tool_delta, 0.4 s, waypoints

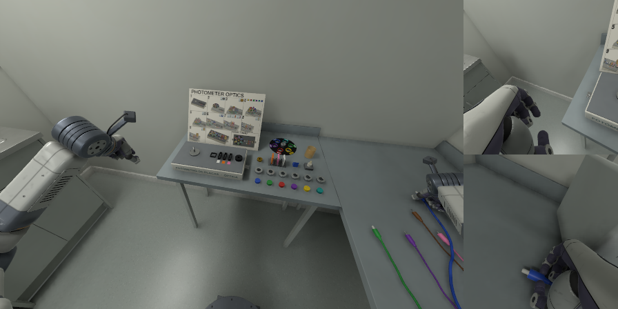R 794 583 348, 4 96 29, 99 0 -16, 2, tips 18 35 106, 18 59 107, 7 44 74, -10 40 66, -21 39 59. L -342 385 399, 22 96 20, 67 0 -75, 13, tips 17 -27 106, 17 -67 108, 7 -44 74, -10 -40 66, -21 -39 59. Base. Head 0 43. Camera 582, 0 68 73, 100 0 0

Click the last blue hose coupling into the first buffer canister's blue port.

R500500501500500500498t504529478i507472477m500500496r500500496l501501495 L500500500t500500501i500500500m500500500r500500500l501500499 B500500500
